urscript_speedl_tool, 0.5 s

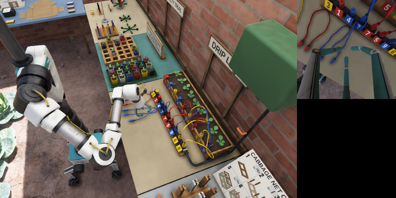R -38 1040 706, 21 96 20, 41 10 -91, 35, tips 0 -23 199, 21 12 199, -21 12 200. Base. Camera 1156, -1 79 62, 100 1 0

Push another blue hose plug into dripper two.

speedl(in_tool([-0.087, -0.021, 0.038, -0.11, -0.64, 0.26]), a=5)
rq_move(205)
set_thumb([0.000, 0.000, 0.000])
set_index([0.000, 0.000, 0.000])
set_middle([0.000, 0.000, 0.000])
set_base([0.000, 0.000, 0.000])
